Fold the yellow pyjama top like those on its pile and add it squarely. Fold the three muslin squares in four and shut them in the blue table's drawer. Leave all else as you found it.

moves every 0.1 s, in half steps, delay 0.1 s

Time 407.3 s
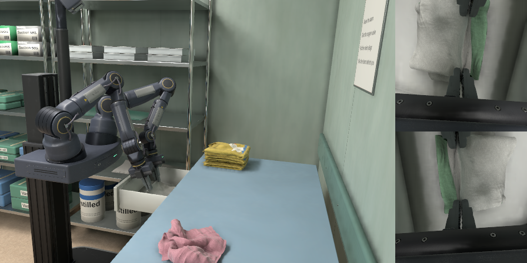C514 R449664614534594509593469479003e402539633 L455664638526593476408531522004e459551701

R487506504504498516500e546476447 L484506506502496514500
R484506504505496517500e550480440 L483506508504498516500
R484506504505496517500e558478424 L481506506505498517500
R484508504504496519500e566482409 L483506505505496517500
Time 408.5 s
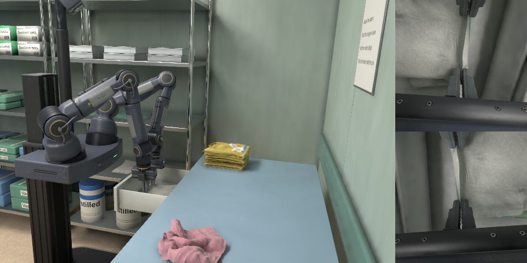C514 R443668617502598517599501484003e424534606 L448668641498599483401501517004e461540684

hold
R502488496501502499500 L500492497501500501500e497480470
R504476496 L503482494
R507466493501502499500 L506468492501502501500
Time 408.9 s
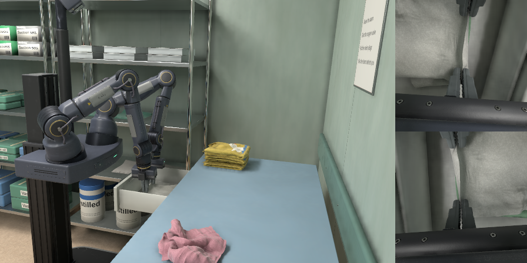C514 R444667616502598518599501483003e424533605 L448667641497599484401500517004e461539682

R506460495500502500500 L504460496500504503500
R505458493500504500500 L506458495e456428369
R503460494 L509460495499502499500e447442364
R503460497500502500500 L506460495
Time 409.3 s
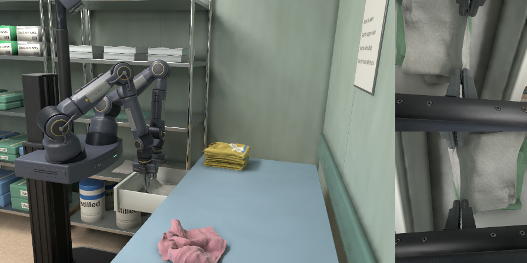C514 R445658615503598518598500481003e419527607 L450659640496599483402499519004e455525663

R499458499500502500500 L504458496501502499500
R497456500 L500456500
R497456500500502500500 L497456500501502501500
R497454500 L497456500500502500500
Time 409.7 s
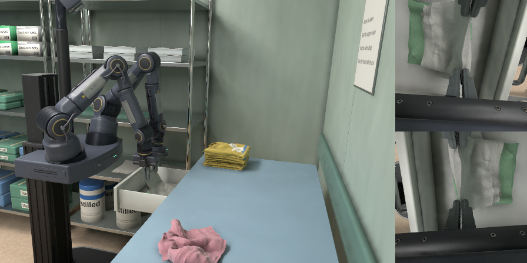C514 R445649615503598518598500480003e412521609 L451650640496599483402500520004e443515645

R496454498500502500500 L497454500500502500500
R494454500 L494454500500502500500
R493454498500502500500 L494454500
R492454500 L494454500500502500500
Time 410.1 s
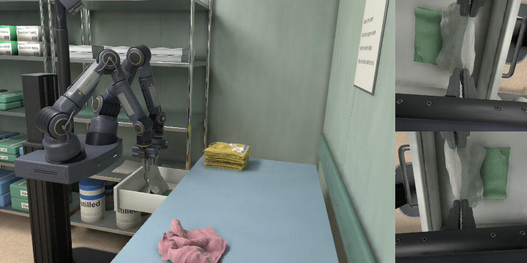C514 R445638615504598518598500478003e402514610 L451638640496599483402499522004e430506639

R490454501500502500500 L492454500500504500500
R489460502 L490462501
R490470501 L493470501
R494482500 L496482501
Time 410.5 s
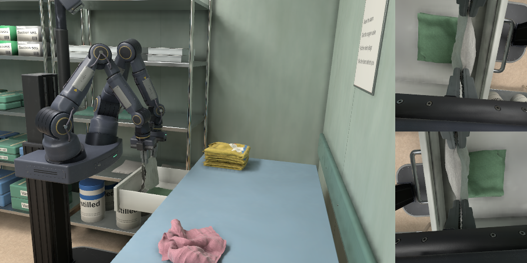C514 R443630616504598518597500477003e395510610 L449631640496598483403500523004e422502639

R497492500 L497492500
hold
hold
hold
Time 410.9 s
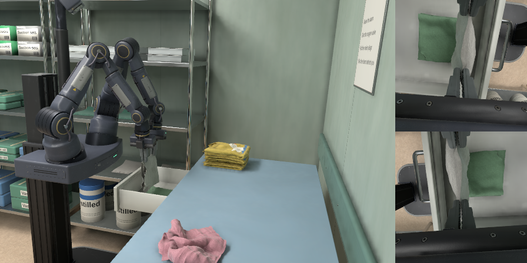C514 R443629616504598518597500478003e393509610 L449629640495598483403499523004e419501639

hold
R497500500500502500500
hold
R499498499500500500500
